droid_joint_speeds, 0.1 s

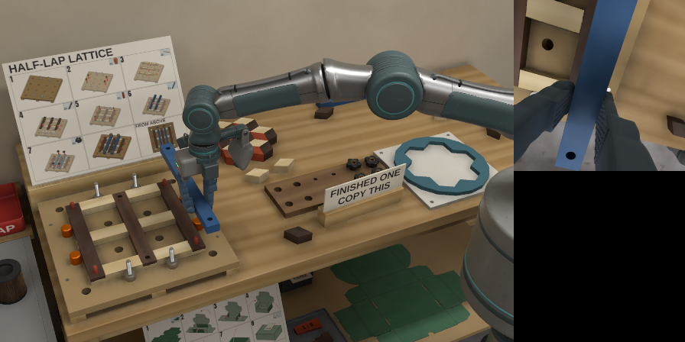R joints -63 71 36 0 73 -117, 376 688 139, 0 -1 -100, 1 -100 1, 29. Torso joints 298. Base. Camera -677 1060 1077, 72 -34 -60, -41 -91 2

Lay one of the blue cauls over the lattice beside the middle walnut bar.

[0.01, -0.04, 0.07, 0.00, -0.03, -0.01, 1.00, 0.000, 0.034, 0.217, 0.00]
